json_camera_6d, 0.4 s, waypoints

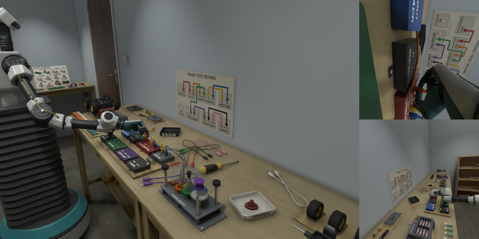R -176 102 1270, 71 64 -31, 61 -33 72, 0, tips 17 36 106, 18 57 109, 7 45 62, -10 43 56, -22 42 50. Base. Camera 533, -3 -95 -31
{"arm": {"position": [-0.176, 0.102, 1.270], "rotation": [-0.357, 0.695, 0.624, 0.612, -0.330, 0.718], "gripper": 0.000, "thumb": [0.017, 0.036, 0.106], "index": [0.018, 0.057, 0.109], "middle": [0.007, 0.045, 0.062], "ring": [-0.010, 0.043, 0.056], "little": [-0.022, 0.042, 0.050]}, "base": [0.000, 0.000, 0.000]}

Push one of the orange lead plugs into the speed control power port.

{"arm": {"position": [-0.179, 0.115, 1.272], "rotation": [-0.364, 0.691, 0.625, 0.618, -0.323, 0.717], "gripper": 0.001, "thumb": [0.022, 0.060, 0.089], "index": [0.024, 0.033, 0.089], "middle": [0.007, 0.046, 0.062], "ring": [-0.010, 0.043, 0.055], "little": [-0.022, 0.042, 0.051]}, "base": [0.000, 0.000, 0.000]}
